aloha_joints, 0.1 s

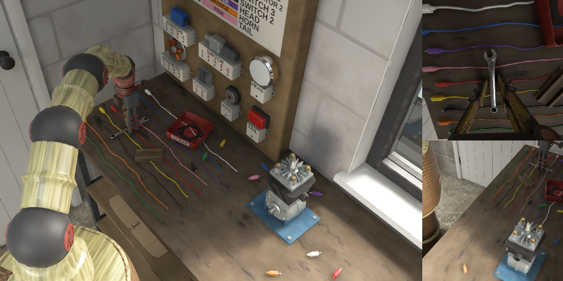R joints -15 64 21 46 1 49 -133, 778 206 21, 0 1 -100, -53 -85 -1, 28. Torso joints 334. Base. Camera -340 -479 1306, 65 21 -73, 32 -95 2
[-0.264, 1.116, 0.365, 0.799, 0.015, 0.856, -2.328, 0.21, 0.334, 0.000, 0.000, 0.000]

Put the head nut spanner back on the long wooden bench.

[-0.261, 1.113, 0.368, 0.803, 0.015, 0.852, -2.331, 0.21, 0.334, 0.000, 0.000, 0.000]
